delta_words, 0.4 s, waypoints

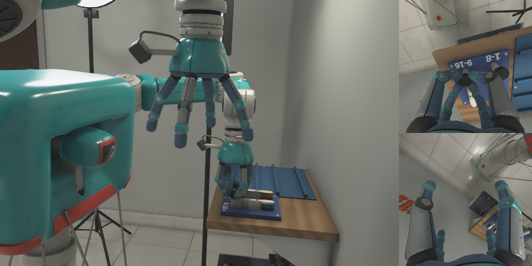R 1 98 484, 0 100 0, 29 0 96, 126, tips 0 -73 123, 72 0 123, 0 72 123, -72 0 123. L 94 309 777, 0 100 0, -38 0 92, 19, tips 0 16 123, 17 0 123, 0 -17 123, -15 0 123. Base. Camera 355, 1 21 98, 100 -3 0

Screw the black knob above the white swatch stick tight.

R right 0 tipaway 0 L near 1 cw 1 open 1t500502500i501500500m500499500r499500500 B501500500
